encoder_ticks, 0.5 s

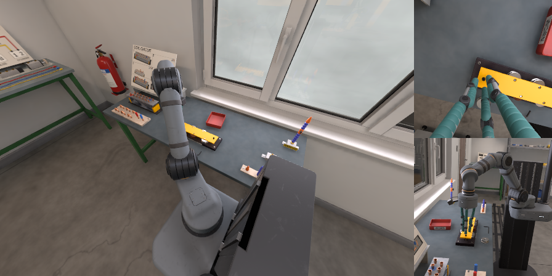R joints 31 15 32 83 -21 76 142, 480 -377 78, 0 -1 -100, -49 -87 1, 24. Torso joints 629. Base. Head -59 49. Camera -20 102 670, 34 -56 -75, -86 -51 0
2398,2220,2415,2992,1804,2909,3665,24,629,0,0,2048,1376,2605

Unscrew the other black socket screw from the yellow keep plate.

2391,2233,2428,3019,1820,2859,3677,18,629,0,0,2048,1376,2605
